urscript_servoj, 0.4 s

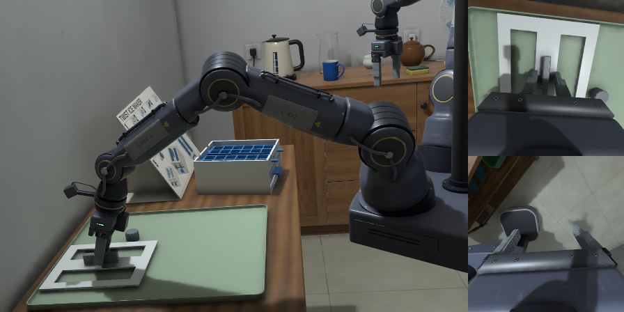R joints 15 0 -4 105 -20 70 -12, 347 -378 255, 0 0 -100, 0 -100 0, 110. L joints 36 51 0 61 -24 39 14, 566 579 34, 25 19 -95, 61 -79 0, 34. Torso joints 520. Base. Camera -455 1190 612, 65 -69 -31, -75 -66 -10
servoj([0.2616, -0.0017, -0.0616, 1.8359, -0.3532, 1.2141, -0.2142]) # right
rq_move(0) # right
servoj([0.6242, 0.8953, 0.0009, 1.0624, -0.4219, 0.6892, 0.2443]) # left
rq_move(177) # left
set_torso([0.520])
set_base([0.000, 0.000, 0.0000])

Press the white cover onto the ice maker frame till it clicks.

servoj([0.6260, 0.9048, -0.0004, 1.0575, -0.4220, 0.6835, 0.2439]) # left
set_base([0.000, 0.000, -0.0002])
